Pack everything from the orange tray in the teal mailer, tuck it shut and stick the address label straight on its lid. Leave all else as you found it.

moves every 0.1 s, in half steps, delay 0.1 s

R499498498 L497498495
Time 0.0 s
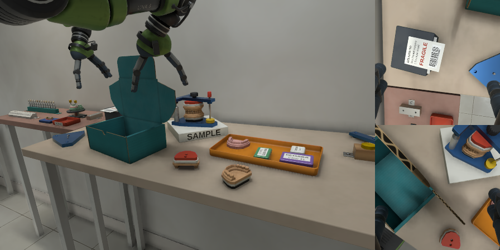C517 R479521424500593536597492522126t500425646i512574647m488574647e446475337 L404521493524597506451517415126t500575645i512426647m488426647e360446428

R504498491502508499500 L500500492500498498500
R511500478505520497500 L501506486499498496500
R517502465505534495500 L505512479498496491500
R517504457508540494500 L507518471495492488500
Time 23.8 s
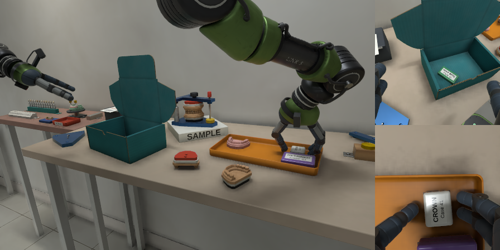C517 R572567401517595528588498453048t500467645i512532647m488532646e505479347 L406526433574557535543500410126t500575645i512426647m488426647e360488343

Rt500505500i500495500m500496500
Rt500505500i500495500m500496500
Rt500505500i500495500m500496500
Rt500505500i500495500m500496500
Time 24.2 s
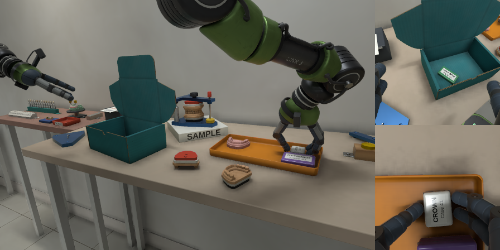C517 R572567401517595528588498453036t500474645i512526647m488528646e505479347 L406526433574557535543500410126t500575645i512426647m488426647e360488343

Rt500499500i500499500m500496500
Rt500501499i500498499m500501500
Rt500505498i500495498m500498499
Rt500511497i500493498m500495499
Rt500513497i500491498m500492499
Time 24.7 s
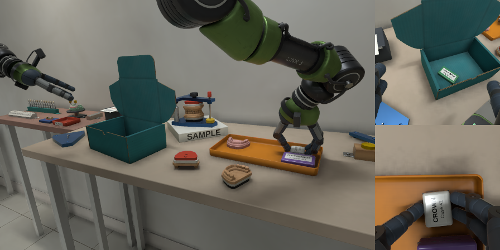C517 R572567401517595528588498453033t500475645i512524647m488525646e505479347 L406526433574557535543500410126t500575645i512426647m488426647e360488343

R499490498t500511497
R499474498i500490497m500492498
R499460498
R498452500
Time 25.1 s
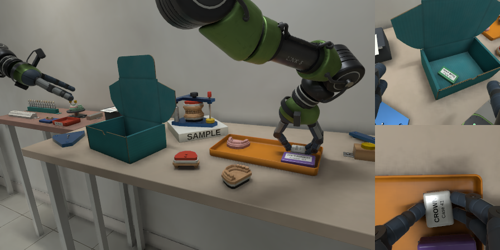C517 R572566401517595528588498453031t500477645i512525647m488525647e505479347 L406526433574557535543500410126t500575645i512426647m488426647e360488343

R496462499
R496476499
hold
hold
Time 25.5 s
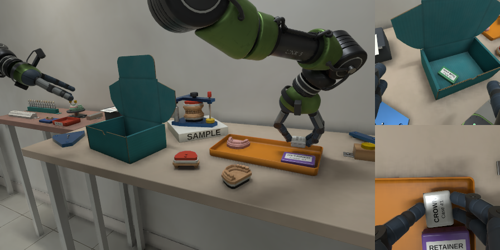C517 R572560401517595528588498453030t500477645i512524647m488525646e502481346 L406526433574557535543500410126t500575645i512426647m488426647e360488343

hold
R486480499
R469460499498498500500
R438442501496494501500
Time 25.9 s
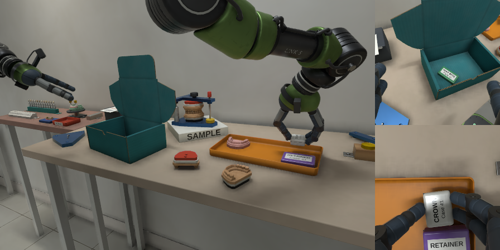C517 R571558401517595528588498453030t500477645i512524647m488525646e501481345 L406526433574557535543500410126t500575645i512426647m488426647e360488343

R411434501494492501500
R388436502492490500500
R378440503492490500500
R374442502494490501500
